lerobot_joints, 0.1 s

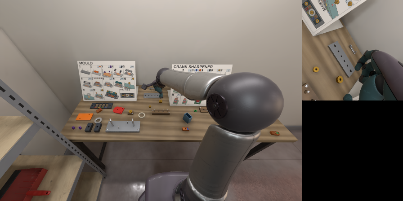R joints -2 16 12 99 -16 28 1, 577 108 928, 6 -18 -98, 94 34 -1, 34, tips 15 13 110, 16 81 111, 6 43 74, -10 40 67, -22 39 59. Torso joints 529. Base. Head 0 45. Camera 23 154 1417, 71 0 -71, 0 -100 0
{"j1.pos": -2.3, "j2.pos": 15.9, "j3.pos": 12.5, "j4.pos": 99.0, "j5.pos": -16.2, "j6.pos": 28.4, "j7.pos": 1.1, "grip.pos": 36, "thumb_x.pos": 15.5, "thumb_y.pos": 12.7, "thumb_z.pos": 109.9, "index_x.pos": 15.5, "index_y.pos": 80.9, "index_z.pos": 110.8, "middle_x.pos": 5.9, "middle_y.pos": 43.3, "middle_z.pos": 74.0, "ring_x.pos": -9.7, "ring_y.pos": 40.3, "ring_z.pos": 66.5, "little_x.pos": -21.6, "little_y.pos": 38.9, "little_z.pos": 59.4, "t1.pos": 528.7, "forward.pos": 0.0, "left.pos": 0.0, "turn_left.pos": 0.0, "pan.pos": 0.1, "tilt.pos": 44.8}

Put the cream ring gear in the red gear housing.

{"j1.pos": -16.6, "j2.pos": 18.5, "j3.pos": 2.1, "j4.pos": 97.5, "j5.pos": -29.4, "j6.pos": 31.8, "j7.pos": 29.4, "grip.pos": 36, "thumb_x.pos": 15.5, "thumb_y.pos": 12.4, "thumb_z.pos": 109.9, "index_x.pos": 15.6, "index_y.pos": 81.0, "index_z.pos": 110.8, "middle_x.pos": 5.9, "middle_y.pos": 43.3, "middle_z.pos": 73.9, "ring_x.pos": -9.7, "ring_y.pos": 40.3, "ring_z.pos": 66.7, "little_x.pos": -21.5, "little_y.pos": 38.9, "little_z.pos": 59.5, "t1.pos": 528.7, "forward.pos": 0.0, "left.pos": -0.2, "turn_left.pos": 0.0, "pan.pos": 0.1, "tilt.pos": 44.8}
